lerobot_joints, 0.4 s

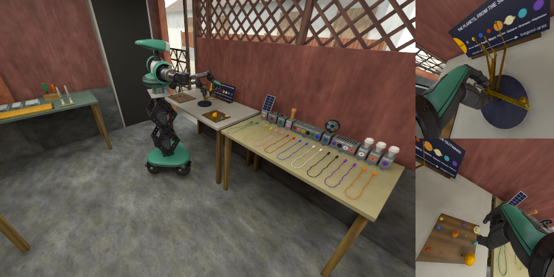R joints 96 77 -98 113 -114 57 -138, 500 -316 1071, 0 0 -100, 100 2 0, 20, tips 15 22 125, 15 72 125, 6 43 74, -10 40 66, -21 39 60. L joints 35 7 -47 86 -11 -98 83, 526 60 915, 7 0 -100, -75 -66 -5, 21, tips 15 -28 124, 24 -64 126, 7 -64 126, -10 -43 56, -22 -42 51. Torso joints 360. Base. Camera -320 -1976 1659, 34 78 -53, 92 -40 -1
{"right_j1.pos": 96.2, "right_j2.pos": 76.9, "right_j3.pos": -97.9, "right_j4.pos": 112.5, "right_j5.pos": -114.2, "right_j6.pos": 57.2, "right_j7.pos": -137.9, "right_grip.pos": 21, "right_thumb_x.pos": 14.8, "right_thumb_y.pos": 22.5, "right_thumb_z.pos": 124.5, "right_index_x.pos": 15.2, "right_index_y.pos": 71.8, "right_index_z.pos": 125.2, "right_middle_x.pos": 6.4, "right_middle_y.pos": 43.2, "right_middle_z.pos": 74.1, "right_ring_x.pos": -9.8, "right_ring_y.pos": 40.4, "right_ring_z.pos": 65.8, "right_little_x.pos": -21.5, "right_little_y.pos": 39.2, "right_little_z.pos": 59.7, "left_j1.pos": 35.0, "left_j2.pos": 6.8, "left_j3.pos": -47.5, "left_j4.pos": 85.9, "left_j5.pos": -11.2, "left_j6.pos": -98.0, "left_j7.pos": 82.6, "left_grip.pos": 22, "left_thumb_x.pos": 14.6, "left_thumb_y.pos": -27.7, "left_thumb_z.pos": 124.4, "left_index_x.pos": 23.9, "left_index_y.pos": -63.7, "left_index_z.pos": 125.6, "left_middle_x.pos": 6.6, "left_middle_y.pos": -64.0, "left_middle_z.pos": 125.7, "left_ring_x.pos": -10.3, "left_ring_y.pos": -43.0, "left_ring_z.pos": 55.6, "left_little_x.pos": -22.1, "left_little_y.pos": -41.8, "left_little_z.pos": 50.6, "t1.pos": 359.8, "forward.pos": 0.0, "left.pos": 0.0, "turn_left.pos": 0.0}

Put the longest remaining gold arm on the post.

{"right_j1.pos": 96.3, "right_j2.pos": 76.8, "right_j3.pos": -97.8, "right_j4.pos": 112.7, "right_j5.pos": -114.3, "right_j6.pos": 57.4, "right_j7.pos": -137.7, "right_grip.pos": 21, "right_thumb_x.pos": 15.0, "right_thumb_y.pos": 23.0, "right_thumb_z.pos": 124.5, "right_index_x.pos": 15.1, "right_index_y.pos": 72.2, "right_index_z.pos": 125.5, "right_middle_x.pos": 6.3, "right_middle_y.pos": 43.3, "right_middle_z.pos": 74.6, "right_ring_x.pos": -9.9, "right_ring_y.pos": 40.6, "right_ring_z.pos": 65.5, "right_little_x.pos": -21.0, "right_little_y.pos": 39.2, "right_little_z.pos": 59.2, "left_j1.pos": 33.2, "left_j2.pos": 13.9, "left_j3.pos": -44.9, "left_j4.pos": 97.2, "left_j5.pos": -6.5, "left_j6.pos": -97.7, "left_j7.pos": 73.9, "left_grip.pos": 30, "left_thumb_x.pos": 14.6, "left_thumb_y.pos": -24.7, "left_thumb_z.pos": 124.4, "left_index_x.pos": 23.9, "left_index_y.pos": -68.3, "left_index_z.pos": 125.6, "left_middle_x.pos": 6.6, "left_middle_y.pos": -69.6, "left_middle_z.pos": 125.6, "left_ring_x.pos": -10.3, "left_ring_y.pos": -41.3, "left_ring_z.pos": 62.9, "left_little_x.pos": -21.2, "left_little_y.pos": -39.7, "left_little_z.pos": 56.9, "t1.pos": 359.9, "forward.pos": 0.1, "left.pos": 0.1, "turn_left.pos": 0.0}
